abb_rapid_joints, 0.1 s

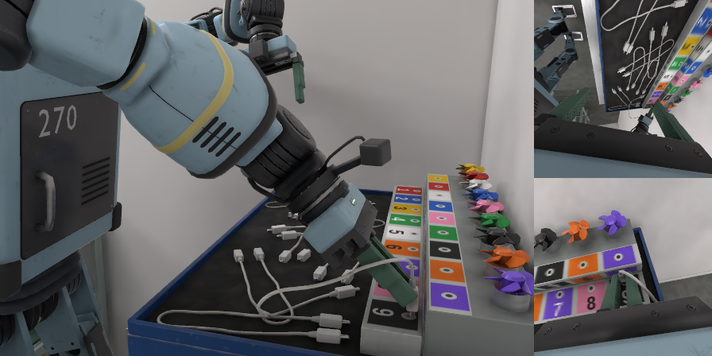R joints 112 33 -126 98 -134 51 -86, 603 -206 64, 71 -5 -71, -6 -100 1, 11. L joints 124 69 -101 128 -68 65 -45, 357 209 217, 19 -48 -86, 95 -15 29, 110. Torso joints 518. Base. Camera 575 -730 310, -22 94 -24, 97 23 0
T_ROB_R: MoveAbsJ [111.8,32.9,-126.2,98.1,-134.3,51.3,-86.2], vmax, fine, tool0;
T_ROB_R: g_MoveTo 11.0;
T_ROB_L: MoveAbsJ [124.2,69.4,-101.5,128.1,-68.4,64.9,-45.5], vmax, fine, tool0;
T_ROB_L: g_MoveTo 110.0;
Set_torso [518.0];
Set_base [0.0,0.0,0.0];

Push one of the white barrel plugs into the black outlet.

T_ROB_R: MoveAbsJ [110.4,32.6,-126.4,97.2,-135.0,50.6,-85.8], vmax, fine, tool0;
T_ROB_R: g_MoveTo 0.0;
T_ROB_L: MoveAbsJ [124.2,69.1,-101.4,127.7,-68.3,64.9,-45.6], vmax, fine, tool0;
Set_base [0.0,0.2,0.0];
